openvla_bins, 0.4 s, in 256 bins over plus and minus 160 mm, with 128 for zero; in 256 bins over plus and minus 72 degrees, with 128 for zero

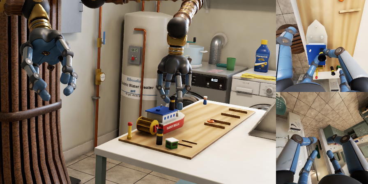R -212 -15 1031, 30 81 -50, 68 -55 -48, 56, tips 0 -38 179, 38 0 179, 0 38 179, -38 0 179. L 137 28 1612, -5 97 22, 99 2 15, 16, tips 0 17 178, 117 0 176, -1 -18 178, -120 0 176. Base. Camera 498, 6 -97 -22

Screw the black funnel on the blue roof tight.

128 128 128 128 128 128 73 128 128 128 128 128 128 128 128 128 128 128 128 128 129 128 125 174 138 1 128 128 128 128 128 128 128 128 128 128 128 128 128 128 128
